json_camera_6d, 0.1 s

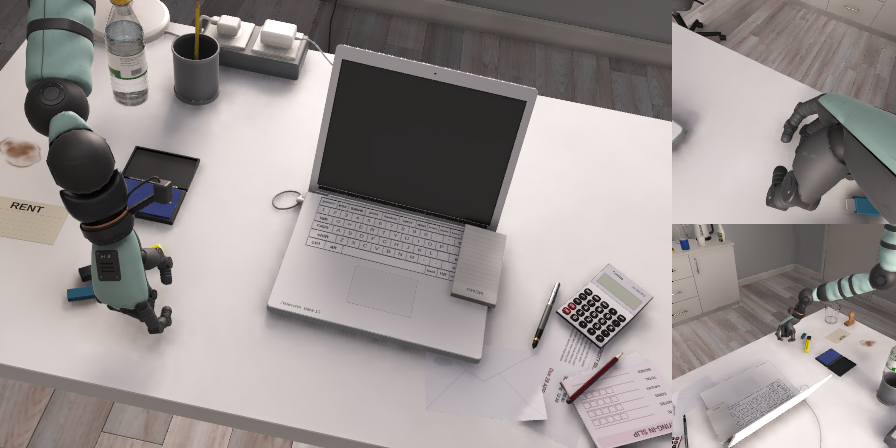R -232 101 1047, 31 34 89, -6 94 -33, 17, tips 16 24 108, 23 68 109, 5 44 74, -11 40 66, -27 37 59. Base. Camera 1628, 11 -66 -74
{"arm": {"position": [-0.232, 0.101, 1.047], "rotation": [0.949, -0.049, -0.312, -0.061, 0.940, -0.334], "gripper": 0.017, "thumb": [0.016, 0.024, 0.108], "index": [0.023, 0.068, 0.109], "middle": [0.005, 0.044, 0.074], "ring": [-0.011, 0.040, 0.066], "little": [-0.027, 0.037, 0.059]}, "base": [0.000, 0.000, 0.000]}

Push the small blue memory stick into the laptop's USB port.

{"arm": {"position": [-0.278, 0.104, 1.038], "rotation": [0.944, -0.149, -0.293, 0.023, 0.919, -0.393], "gripper": 0.017, "thumb": [0.016, 0.024, 0.108], "index": [0.023, 0.069, 0.110], "middle": [0.005, 0.044, 0.074], "ring": [-0.011, 0.040, 0.066], "little": [-0.027, 0.038, 0.059]}, "base": [0.000, 0.000, 0.001]}
